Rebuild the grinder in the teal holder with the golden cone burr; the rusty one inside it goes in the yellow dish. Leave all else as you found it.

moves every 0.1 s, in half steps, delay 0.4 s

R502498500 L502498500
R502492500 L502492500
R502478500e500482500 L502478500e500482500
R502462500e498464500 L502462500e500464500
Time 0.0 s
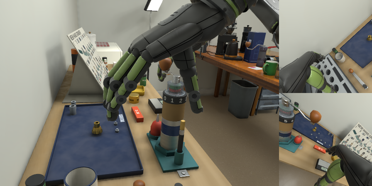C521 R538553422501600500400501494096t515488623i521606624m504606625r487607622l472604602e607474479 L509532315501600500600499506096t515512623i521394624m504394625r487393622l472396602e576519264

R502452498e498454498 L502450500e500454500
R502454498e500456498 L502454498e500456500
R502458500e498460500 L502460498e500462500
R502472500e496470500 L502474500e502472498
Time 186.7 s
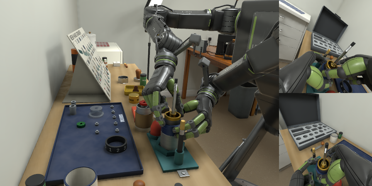C521 R525563370534586463428499431041t515509624i515584625m506544569r490541561l478540555e519506479 L526569370411537474471499596047t515484624i524422625m506421625r490457556l478458550e584510353

R502494500r500500502
R502486502
R502472504r500499501
R503458508
R497454528
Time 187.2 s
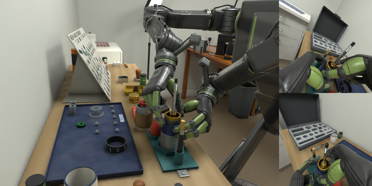C521 R525563370534586463428499431041t515508624i515584625m506543574r490541564l478539559e519506479 L526569370411537474471499596047t515484624i524422625m506421625r490457556l478458550e584510353

R491460557e503468556
R481468576503490506500e507468572
R476476583507476513500e509478575
R474488565510462521500
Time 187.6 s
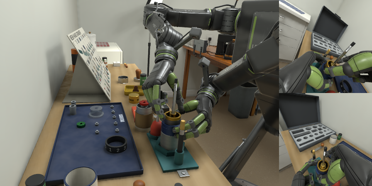C521 R525557371534586463428499431041t515509624i515584625m506543574r490540566l478539559e519502483 L526569370411537474471499596047t515484624i524422625m506421625r490457556l478458550e584510353

R478502538511452527500
R478512522513446531500
R478512518513446533500
R480512518513448531500
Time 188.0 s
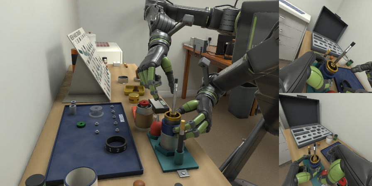C521 R520551387532590470436497423041t515509624i515584625m506543574r490540566l478539559e521496497 L526569370411537474471500596047t515484624i524422625m506421625r490457556l478458550e584510353

R482512520513450529500
R484510518510456525500
R487508513508462521500
R493506509506472518500
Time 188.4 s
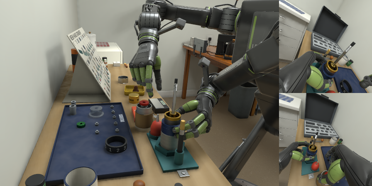C521 R514554393519597488471494405041t515509624i515584625m506543574r490540566l478539559e520499497 L526569370411537474471499596047t515484624i524422625m506421625r490457556l478458550e584510353

R495502507505482512500
R498500504503490506500
hold
hold
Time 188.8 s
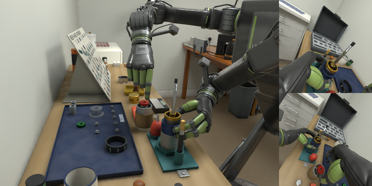C521 R509557397503600498504498400041t515509624i515584625m506543574r490540566l478539559e520501495 L526569370411537474471500596047t515484624i524422625m506421625r490457556l478458550e584510353

hold
Rt500499500i501502500m500500502
Rt500494501i502508501m499502516
Rt500487501i505513501m499514537
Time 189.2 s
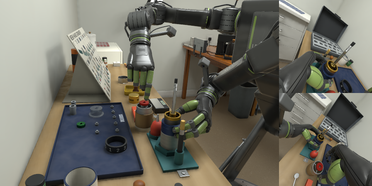C521 R508557398501600500508500400041t515509624i515584625m506543574r490540566l478539559e520501495 L526569370411537474471500596047t515484624i524422625m506421625r490457556l478458550e584510353

Rt500483499i506514500m499545546
Rt500486498i506512498m501558531
Ri504507498m501541510
Rm501522500 Lt503468492i498516497
hold
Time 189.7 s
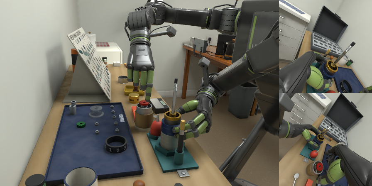C521 R508557398501600500508500400069t515495625i520599626m505560614r490540566l478539559e520501495 L526569370411537474471500596047t515484624i524422625m506421625r490457556l478458550e584510353

hold
hold
hold
hold
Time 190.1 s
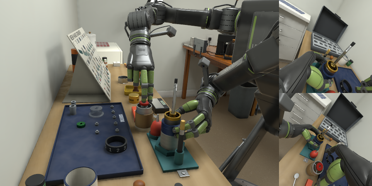C521 R508557398501600500508500400096t515488623i524602625m506605625r490540566l478539559e520501495 L526569370411537474471500596047t515484624i524422625m506421625r490457556l478458550e584510353

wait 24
R504504500t500507501i500499500m500496500
R504512502t500517501i500490500m500487500
R504518502m500487500
R502518502t500513500i500494498m500488500
R502520500i500492499m500488500e500500496
R504520500i500501500m500499500e500502498
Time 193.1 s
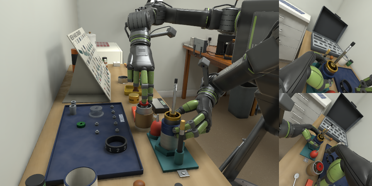C521 R509558398501600500508500400088t515496624i523597627m506601625r490540566l478539559e520502495 L526569370411537474471500596047t515484624i524422625m506421625r490457556l478458550e584510353

R504520500t500509500i500498500m500498500r500500499
R504520502t500503500i500495500m500495500r500500501
R502520502i500495500m500495500r500500501
R502520500i500495500m500496500
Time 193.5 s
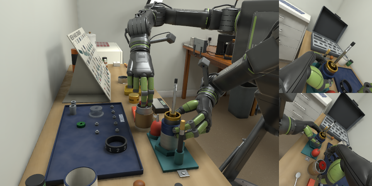C521 R509563398501600500508500400064t515508624i523588625m506587625r490540566l478539559e520503495 L526569370411537474471500596047t515484624i524422625m506421625r490457556l478458550e584510353

R502514498t500504500i500499500m500499500
R504510498t500500501i500498500m500499500
Rt500499500
hold
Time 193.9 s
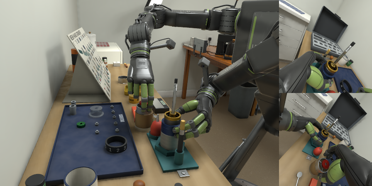C521 R509568399501600500508500400057t515512624i523584625m506583625r490540566l478539559e520505495 L526569370411537474471500596047t515484624i524422625m506421625r490457556l478458550e584510353

R502496500
hold
hold
hold
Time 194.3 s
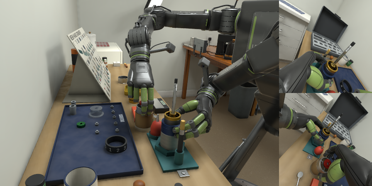C521 R509569399501600500508500400056t515512624i523582625m506582625r490540566l478539559e519506495 L526569370411537474471500596047t515484624i524422625m506421625r490457556l478458550e584510353

Rt500512500i500488500m500488500
hold
Rt500502500i500499500m500499500
Rt501510498i500499499m500497498r500500498l501500499
Rt502521496i499494499m500492497r500500497l501500497
Rt502525494i499489498m500488497r500500497
R502494500t501523495m500488497r500500497l501500497
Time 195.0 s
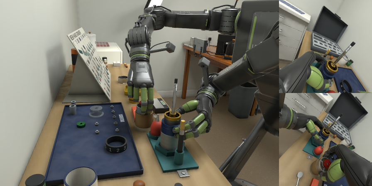C521 R509569398501600500508499400044t515516625i524575626m506576626r490540566l478539559e519506495 L526569370411537474471500596047t515484624i524422625m506421625r490457556l478458550e584510353

R502488500t501525494i499486497m500485496r500500497
R502474500r500500497l500500498
R504460500r500500497l500500498
R504442500l500500498
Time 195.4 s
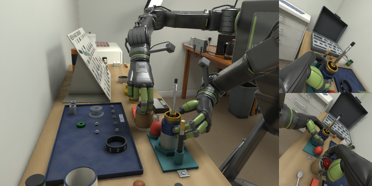C521 R509569399501600500508500400042t515519624i524575625m506576625r490540562l479539556e519506495 L526569370411537474471500596047t515484624i524422625m506421625r490457556l478458550e584510353

R504424498r500501497l500501498e502464500
R504410498 Lt501468491
R504402500
R506396497t502526493r500501499l500501499
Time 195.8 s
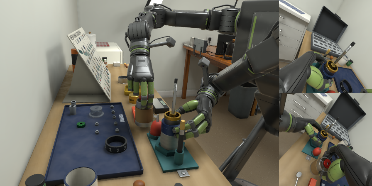C521 R509562399501600500508499400041t515519624i524575625m506576625r490540559l479540553e520503496 L526569370411537474471500596047t515484624i524422625m506421625r490457556l478458550e584510353

R509394489e504454482
R518400474e505450469
R528408459r500502499
R535414448
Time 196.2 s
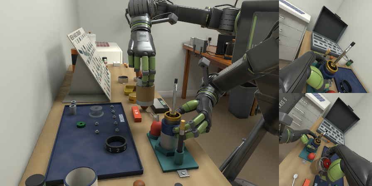C521 R509539398501600499508499400041t515519624i524575625m506576625r490541557l478541551e521495496 L526569370411537474471500596047t515484624i524422625m506421625r490457556l478458550e584510353

R537416442
R542434436
R551458425e517464426
R551494423500500502500
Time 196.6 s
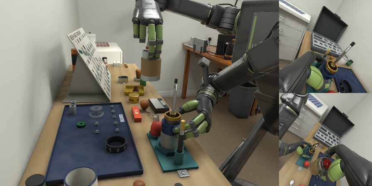C521 R514522391501600500508500400041t515519624i524575625m506576625r490543556l478541551e522484488 L526569370411537474471500596047t515484624i524422625m506421625r490457556l478458550e584510353

R542532434
R528562457
R514574483
R504570498e490528499
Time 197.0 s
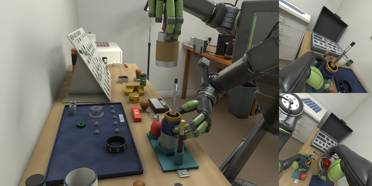C521 R523513375500600500508500400041t515519624i524575625m506576625r490543556l478541551e525477473 L526569370411537474471500596047t515484624i524422625m506421625r490457556l478458550e584510353

R502556502e492522503
R502538502e494516501
R504522502
R502508500
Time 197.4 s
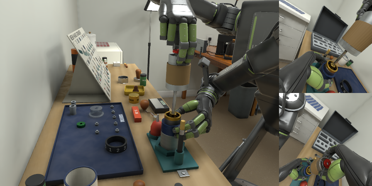C521 R526529370500600500508500400041t515519624i524575625m506576625r490543556l478541551e524483469 L526569370411537473471500596047t515484624i524422625m506421625r490457556l478458550e584510353

R502502500
hold
hold
hold
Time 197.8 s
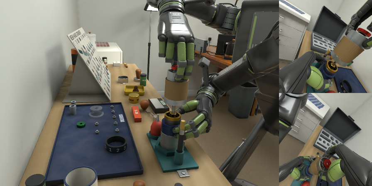C521 R526534370500600500508500400041t515519624i524575625m506576625r490543556l478541551e523485469 L526569370411537474471500596047t515484624i524422625m506421625r490457556l478458550e584510353

hold
R502498500
R502502500
R502506500
R502508500
R502508500
R502508500
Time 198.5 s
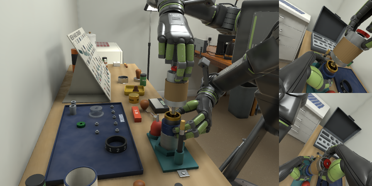C521 R526535370500600500508500400041t515519624i524575625m506576625r490543556l478541551e523486469 L526569370411537474471500596047t515484624i524422625m506421625r490457556l478458550e584510353

R504506502
R504506502t503526493
R502508500
R502508500
